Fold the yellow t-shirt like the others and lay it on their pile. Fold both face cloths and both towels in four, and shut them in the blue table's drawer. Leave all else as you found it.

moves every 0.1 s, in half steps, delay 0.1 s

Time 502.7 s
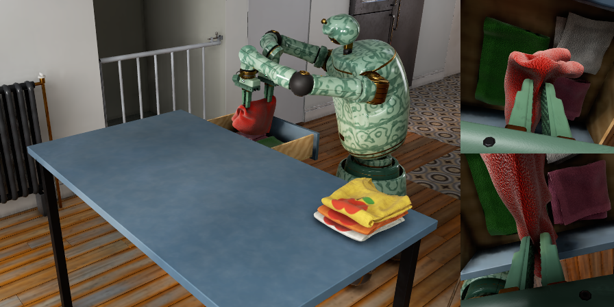C523 R538670790492600502436494576009e545616861 L513671769496600505436494576011e563631712

R509552492515498511500 L507552490513500513500
R511548491517500514500 L507548490517500514500
R512542489518500516500 L507542490520500517500
R512536489520500517500e502506442 L510536489520500517500
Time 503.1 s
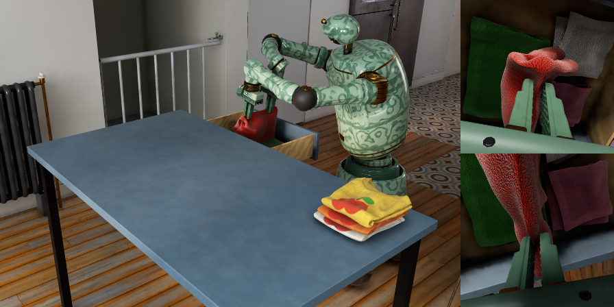C523 R540681788483598512437480575009e545617852 L514682767487598515437480575011e567643702

R516534484518500514500 L516534482517500514500
R522536478513500511500 L521534475511500510500
R526536473510500509500 L524534470510500509500
R529534469506500506500 L527534469506500506500
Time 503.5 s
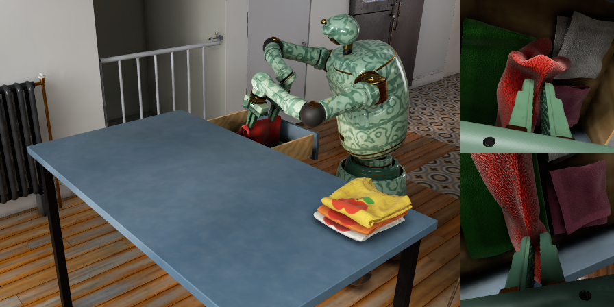C523 R543689784474594523439466572009e546620839 L518690763478594526439466572011e575653691

R532536466501500503500 L529536467
R531538468497500497500 L528538467497500497500
R531540470492500493500 L528540467492500493500
R529540469489500490500 L527540469487500489500
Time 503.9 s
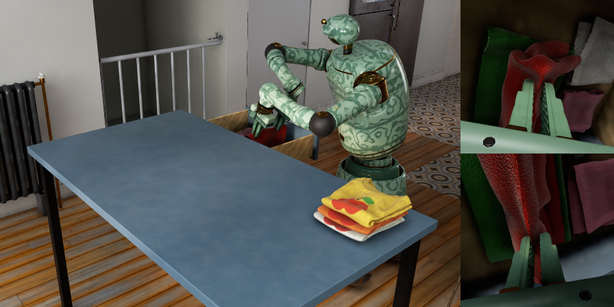C523 R549697777474594523439466572009e547626831 L524698756478594526439466572011e581657685

R523538474483500486500 L523538474483500486500
R519536481482500484500 L517534478482500486500
R512528489483500486500 L511526487483500486500
R508516494487500489500 L506516494487500489500
